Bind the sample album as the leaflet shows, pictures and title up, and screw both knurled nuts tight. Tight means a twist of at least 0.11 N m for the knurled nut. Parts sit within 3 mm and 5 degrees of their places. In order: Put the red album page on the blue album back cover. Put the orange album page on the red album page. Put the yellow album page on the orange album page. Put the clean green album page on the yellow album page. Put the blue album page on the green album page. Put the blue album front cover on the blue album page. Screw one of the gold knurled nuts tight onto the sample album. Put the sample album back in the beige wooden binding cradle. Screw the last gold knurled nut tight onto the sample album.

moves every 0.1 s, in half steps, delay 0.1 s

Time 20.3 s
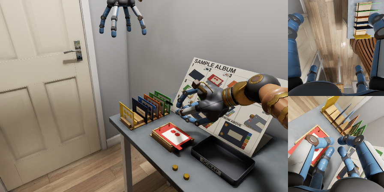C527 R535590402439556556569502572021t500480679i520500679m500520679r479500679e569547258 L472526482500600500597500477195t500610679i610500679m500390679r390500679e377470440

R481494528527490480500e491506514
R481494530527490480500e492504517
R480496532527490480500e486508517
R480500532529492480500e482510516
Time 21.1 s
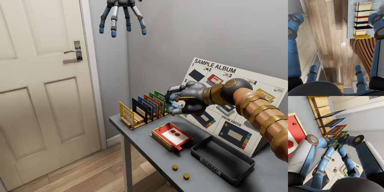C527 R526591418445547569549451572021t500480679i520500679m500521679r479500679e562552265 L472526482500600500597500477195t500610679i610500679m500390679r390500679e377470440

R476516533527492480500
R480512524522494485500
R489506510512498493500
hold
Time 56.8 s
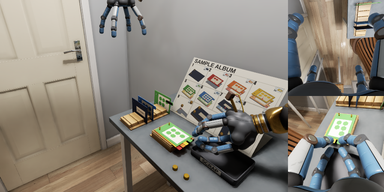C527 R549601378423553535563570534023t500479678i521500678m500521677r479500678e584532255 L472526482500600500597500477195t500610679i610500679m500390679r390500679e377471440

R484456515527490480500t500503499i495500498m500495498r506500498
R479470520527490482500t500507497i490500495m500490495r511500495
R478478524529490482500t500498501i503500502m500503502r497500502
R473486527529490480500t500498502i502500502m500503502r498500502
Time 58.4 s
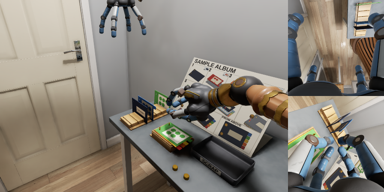C527 R526589405443553563560475576022t500479679i520500679m500521679r479500679e577539258 L472526482500600500597500477195t500610679i610500679m500390679r390500679e377470440

R470504530527492482500
R472508531527492482500
R470512532527492480500
R472516533527492480500
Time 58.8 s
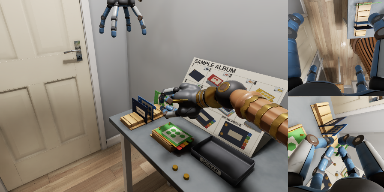C527 R520590413445547569549451572022t500479679i520500679m500521679r479500679e571545262 L472526482500600500597500477195t500610679i610500679m500390679r390500679e377470440

R473516529527492482500e468524523
R484508517517496490500
R495502503
hold
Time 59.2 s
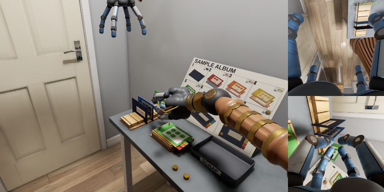C527 R515593419446542573539436566022t500479679i520500679m500521679r479500679e566548265 L472526482500600500597500477195t500610679i610500679m500390679r390500679e377470440

hold
R488520509
R478540524500500498500
R475538529
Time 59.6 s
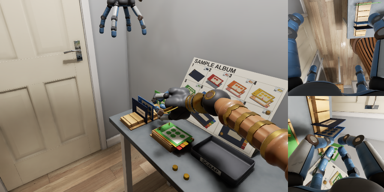C527 R514597421446542573540436566022t500479679i520500679m500521679r479500679e563550268 L472526481500600500597500477195t500610679i610500679m500390679r390500679e377470440

R480526526
R481518520e485502531
R484512517e489498528
R491504510e492498519
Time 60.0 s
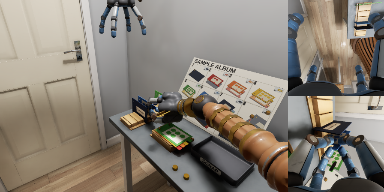C527 R509603427446542573539436566022t500479679i520500679m500521679r479500679e560551274 L472526482500600500597500477195t500610679i610500679m500390679r390500679e377470440

Re496500509
hold
Rt500504500i497500500m500496500r503500500
Rt500506500i495500500m500494500r505500500
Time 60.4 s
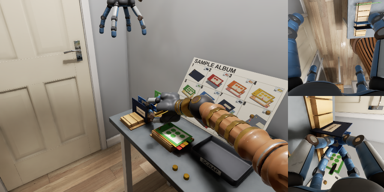C527 R508603428447543573539436566022t500479679i520500679m500521679r479500679e559551275 L472526482500600500597500477195t500610679i610500679m500390679r390500679e377471440

Rt500506500i495500500r505500500
Rt500506499i494500499m500494499r506500499
Rt500506499i494500499m500494499r506500499
Rt500506500i495500500m500494500r505500500
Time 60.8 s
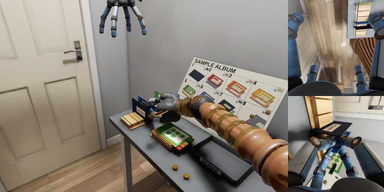C527 R509603428447543573539436566010t500486679i515500679m500515679r485500679e559551275 L472526482500600500597500477195t500610679i610500679m500390679r390500679e377471440

Rt500501499i499500499m500498499r501500499
Rt500509494i487500492m500486491r513500492
Rt500518488i476500483m500474482r525499483
Rt500523484i469500477m500468476r531499477
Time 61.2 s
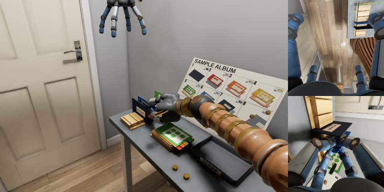C527 R509603428447543573539436566004t500488679i512500678m500512679r488500678e559551275 L472526482500600500597500477195t500610679i610500679m500390679r390500679e377471440

Ri471500478
R499494496i471500479
R502476490m501470478r529499479
R508456485e525482491
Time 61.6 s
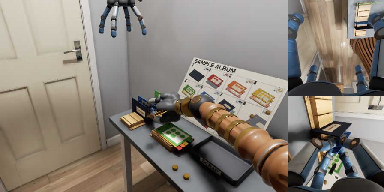C527 R508602428447543573539436566002t500490678i511500677m500511678r489501677e559551275 L472526482500600500597500477195t500610679i610500679m500390679r390500679e377471440

R512446482500500502500e531476489
R518444477497500505500e532476487
R527442465489502514500e536476478
R541438454480504522500
